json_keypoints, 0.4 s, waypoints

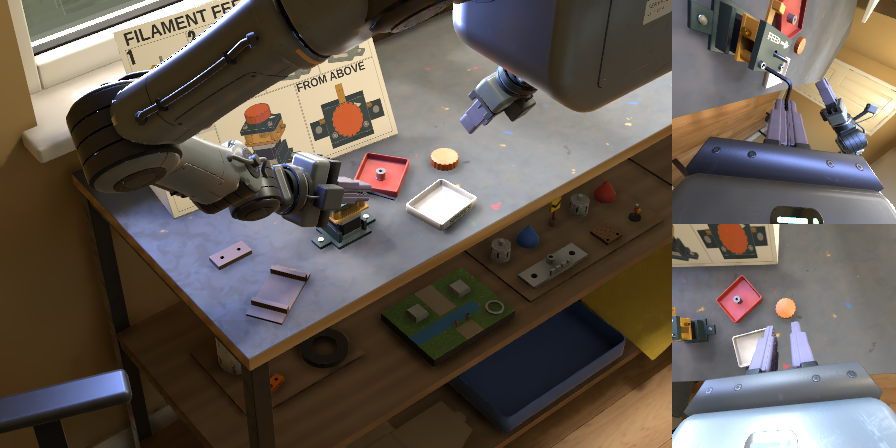R 389 -216 125, 53 5 -85, 9 -100 0, 22. L 365 36 124, 3 -88 -48, 23 -46 86, 3. Base. Camera -629 799 1148, 61 -44 -66, -60 -80 -2
{"right": {"points": [325.3, -221.7, 226.5, 387.1, -195.1, 125.1, 390.7, -236.6, 124.9]}, "left": {"points": [361.1, 141.8, 181.3, 367.4, 31.1, 133.9, 362.1, 41.7, 114.1]}, "base": [0.0, 0.0, 0.000]}

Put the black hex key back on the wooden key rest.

{"right": {"points": [325.7, -221.7, 226.8, 387.6, -195.1, 125.4, 391.2, -236.5, 125.2]}, "left": {"points": [353.3, 143.3, 221.2, 363.9, 46.8, 150.0, 362.9, 60.2, 134.6]}, "base": [0.0, 0.1, 0.000]}
